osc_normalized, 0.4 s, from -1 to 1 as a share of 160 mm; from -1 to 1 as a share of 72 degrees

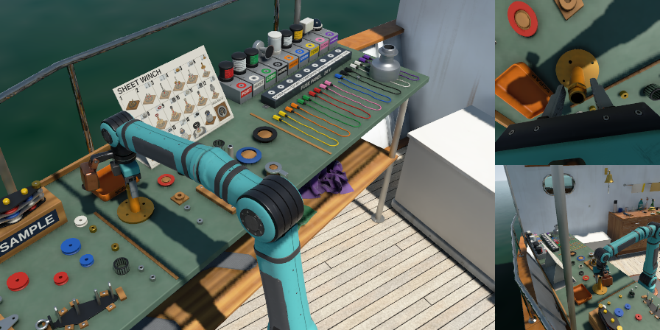R 703 155 97, 0 0 -100, -99 11 0, 47. Base. Camera -468 518 1168, 64 -43 -64, -56 -83 0

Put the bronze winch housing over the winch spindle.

[-0.001, 0.000, -0.003, 0.000, 0.000, 0.000, 0.86, 0.000, 0.000, 0.000]
